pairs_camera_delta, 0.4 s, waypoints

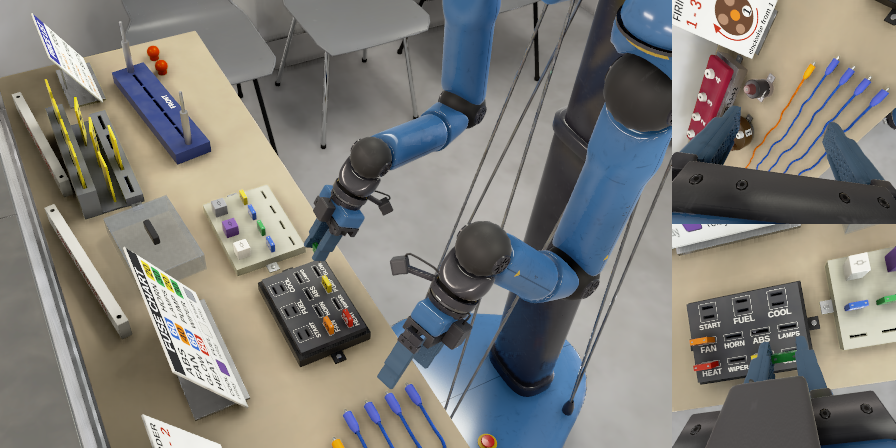R -38 48 1481, -45 75 48, -44 -66 62, 28. L 105 211 1129, -43 80 43, 57 -13 81, 94. Base. Camera 1216, 1 -69 -72

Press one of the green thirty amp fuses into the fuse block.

R: position x=+35 y=+65 z=-34 rotation rx=-0.2 ry=+0.1 rz=-0.4 grip=-11 | L: position x=+0 y=+0 z=+0 | base forward=+0 left=+0 turn_left=+0.0
